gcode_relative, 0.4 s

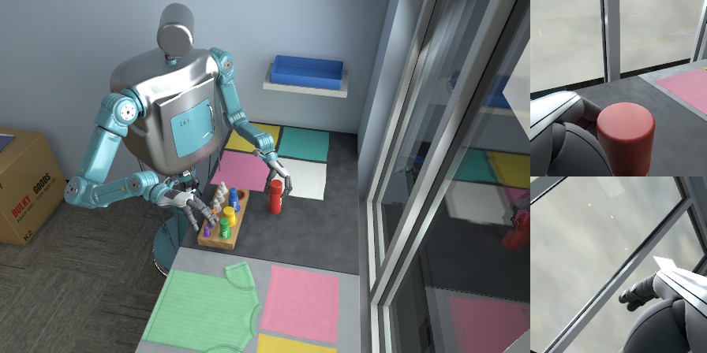R 558 -350 383, 74 7 -67, 66 6 74, 96, tips 15 -12 123, 21 106 124, 4 106 125. L 477 103 103, 22 -60 -77, -94 -35 0, 46, tips 15 -15 124, 21 -75 125, 4 -77 125. Base. Camera 1104 -777 1193, -45 58 -68, 78 63 2

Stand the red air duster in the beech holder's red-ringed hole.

T2 G91 G1 X-0.1 Y0.9 Z1.9 A0.0 B0.0 C0.0 S30.9
T2 M100 (index) -0.5 1.0 -0.1
T2 M100 (middle) 0.0 1.1 -0.1
